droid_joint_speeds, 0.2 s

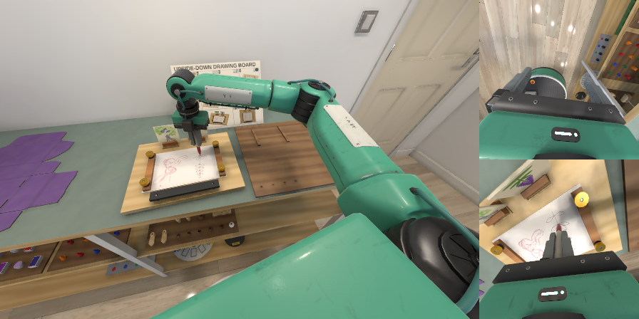R joints 93 23 -86 88 -88 96 -87, 622 -66 98, 0 0 -100, -48 -88 1, 11. L joints 98 130 -93 128 -91 96 -103, 199 603 44, 0 -1 -100, 98 -19 0, 110. Torso joints 493. Base. Head -23 46. Camera 127 -30 485, 64 -28 -72, -39 -92 0

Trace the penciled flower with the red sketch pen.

[0.00, 0.02, 0.00, 0.04, 0.00, 0.00, 0.02, 1.00, 0.00, 0.00, 0.00, 0.00, 0.00, 0.00, 0.00, 0.00, 0.000, 0.000, 0.000, 0.00, 0.00, 0.00]
